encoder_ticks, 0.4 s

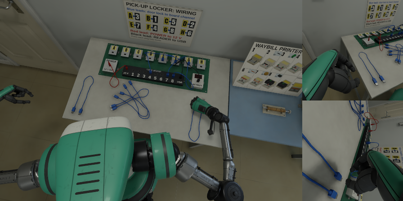R joints 109 137 -112 124 118 -45 -111, 324 -475 59, 57 -25 -78, 40 92 0, 10, tips 15 29 124, 15 64 126, 6 43 74, -10 41 66, -22 39 60. L joints 78 98 -66 88 143 -75 -25, 424 431 215, -19 -58 -79, -92 38 -5, 9, tips 15 -29 124, 15 -64 126, 7 -43 74, -10 -40 66, -21 -39 59. Torso joints 206. Base. Camera 43 -156 1061, 32 -4 -95, -14 -99 0
3293,3606,772,3459,3386,1538,787,10,15,29,124,15,64,126,6,43,74,-10,41,66,-22,39,60,2938,3164,1298,3055,3678,1198,1761,9,15,-29,124,15,-64,126,7,-43,74,-10,-40,66,-21,-39,59,206,0,0,2048

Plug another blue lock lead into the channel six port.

3298,3591,751,3442,3386,1543,774,16,15,24,124,15,69,126,6,43,74,-10,41,66,-21,39,60,2938,3163,1298,3055,3677,1198,1762,9,15,-29,124,16,-64,126,7,-43,74,-10,-40,66,-21,-39,59,206,0,0,2048
